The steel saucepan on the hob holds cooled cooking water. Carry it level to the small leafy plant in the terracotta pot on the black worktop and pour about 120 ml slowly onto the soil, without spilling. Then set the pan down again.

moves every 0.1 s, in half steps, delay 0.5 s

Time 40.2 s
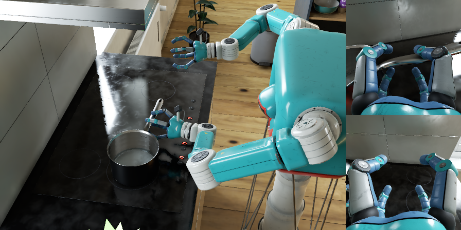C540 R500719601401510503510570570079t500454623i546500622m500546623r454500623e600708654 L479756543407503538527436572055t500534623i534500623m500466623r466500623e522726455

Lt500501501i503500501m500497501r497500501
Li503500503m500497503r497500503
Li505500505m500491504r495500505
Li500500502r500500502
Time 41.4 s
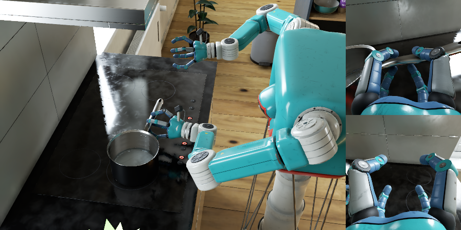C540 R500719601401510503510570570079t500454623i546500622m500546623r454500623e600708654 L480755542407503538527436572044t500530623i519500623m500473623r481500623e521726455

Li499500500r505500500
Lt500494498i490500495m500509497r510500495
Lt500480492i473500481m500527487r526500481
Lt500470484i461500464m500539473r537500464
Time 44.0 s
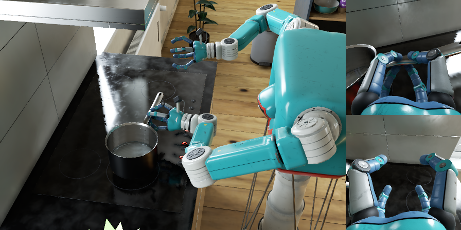C540 R499719601401510503510570570079t500454623i546500622m500546623r454500623e600708654 L479747542408508538525439575023t500520619i512500622m500483620r490500622e518721453

hold
L503492499490500505500
L503488499
L503478499
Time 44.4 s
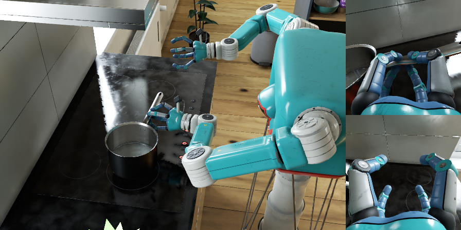C540 R499719601401511503510570570079t500454623i546500622m500546623r454500623e600708654 L479747542407507537526440576023t500520619i512500622m500483620r490500622e518720454

L503466499
L503454497
L501444492
L500434489
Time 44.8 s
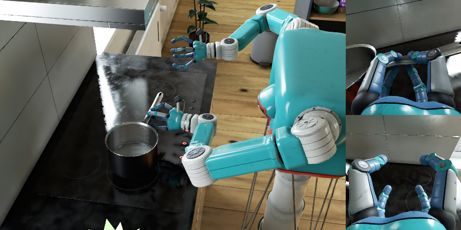C540 R499719601401510503510570570079t500454623i546500622m500546623r454500623e600708654 L479747542407507537526441576023t500520619i512500622m500483620r490500622e518720453

L498424482492496505500
L495416473492488505500
L491414462492482505500
L490420453492478503500
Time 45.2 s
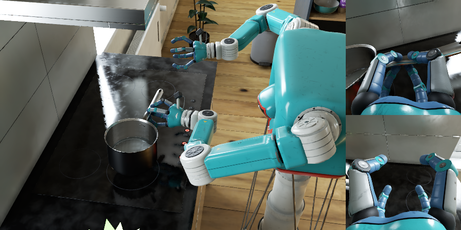C540 R499719601401510503510570570079t500454623i546500622m500546623r454500623e600708654 L479740542407507537526441576023t500520619i512500622m500483620r490500622e516716452

L487428446494474504500
L486438441493474506500
L484446436492474505500
L483452432492472503500
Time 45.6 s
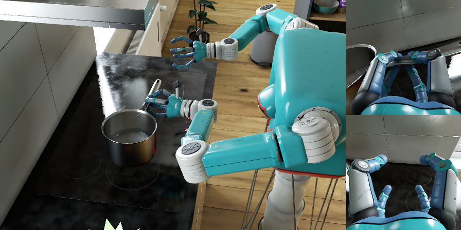C540 R499719601401510503510570570079t500454623i546500622m500546623r454500623e600708654 L477723536405507530521441578023t500520619i512500622m500483620r490500622e512708449

L481456426492472503500
L479460421492474503500
L478464417490476503500
L477470414490478503500
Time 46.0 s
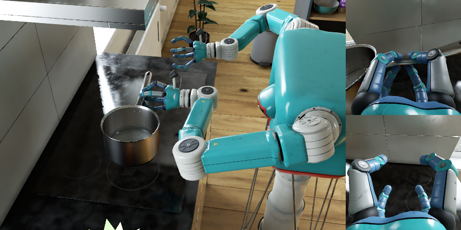C540 R499719601401510503510570570079t500454623i546500622m500546623r454500623e600708654 L474712525401506514508441580023t500520619i512500622m500483620r490500622e511703445

L477474414491480501500
L477478414491480501500
L478480412491482501500
L476482412491486501500
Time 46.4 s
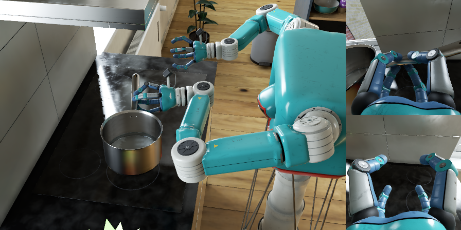C540 R499719601401510503510570570079t500454623i546500622m500546623r454500623e600708654 L469704508400506494492440580023t500520619i512500622m500483620r490500622e510699437

L476484412492488499500
L476482412494490500500
L478480412496492499500
L478478412496492499500
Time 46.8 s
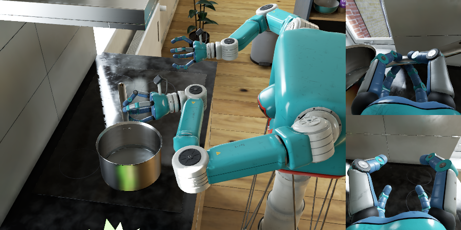C540 R499719601401510503510570570079t500454623i546500622m500546623r454500623e600708654 L463700489402505479480441578023t500520619i512500622m500483620r490500622e511696425

L478474412498494499500
L477470414502496501500
L479464419506498502500
L482458429509498504500
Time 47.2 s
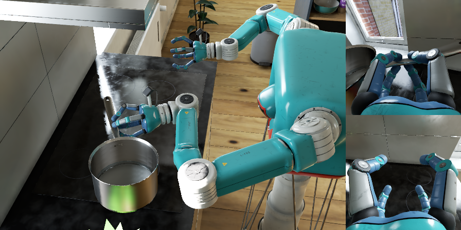C540 R499719601401510503510570570079t500454623i546500622m500546623r454500623e600708654 L456697467405505470473439575023t500520619i512500622m500483620r490500622e515693410

L487452450515498506500
L494450481517500506500
L501450503517500506500
L503450508516500508500
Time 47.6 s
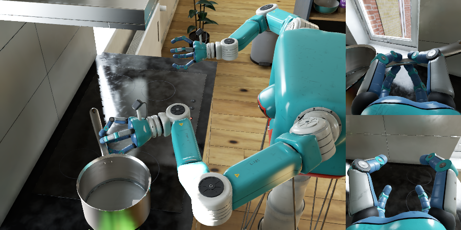C540 R499719601401510503510570570079t500454623i546500622m500546623r454500623e600708654 L450694451406506468472434570023t500520619i512500622m500483620r490500622e523689396

L504454506516500508500
L503454503517500506500
L504456501517500506500
L506458500519500507500
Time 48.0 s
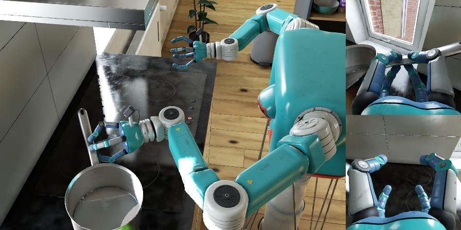C540 R499719601401510503510570570079t500454623i546500622m500546623r454500623e600708654 L447685442405507468475422557023t500520619i512500622m500483620r490500622e526686392

L507462498519500507500
L507464494517500506500
L508468490516500508500
L509472488514500508500
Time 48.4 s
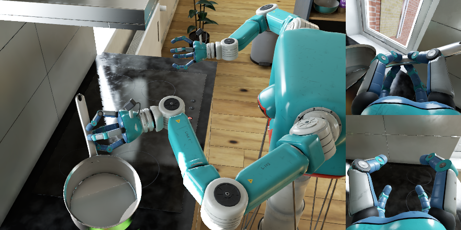C540 R499719601401510503510570570079t500454623i546500622m500546623r454500623e600708654 L447676443405507470481410539023t500520619i512500622m500483620r490500622e525685393

L508476490511502504500
L508480490509502504500
L508484490507500503500
L507486492503500503500
